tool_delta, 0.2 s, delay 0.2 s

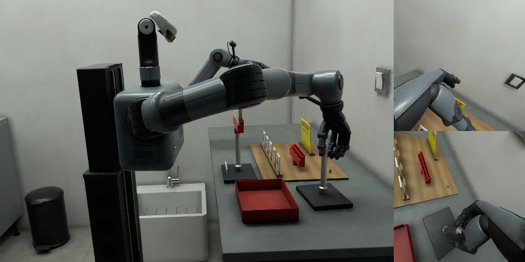R 381 378 1091, -31 93 -21, 78 37 51, 21, tips 17 27 123, 25 65 125, 6 64 123, -14 62 121. L 276 198 1544, 53 55 -65, -78 -1 -63, 96, tips 17 13 122, 29 -106 124, 6 -107 125, -18 -107 121. Base. Camera 1384, -1 26 97, 100 5 0

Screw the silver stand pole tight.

R503500500500463408491t500506501i500495500m500497502r500497500 L500500500 B500500500
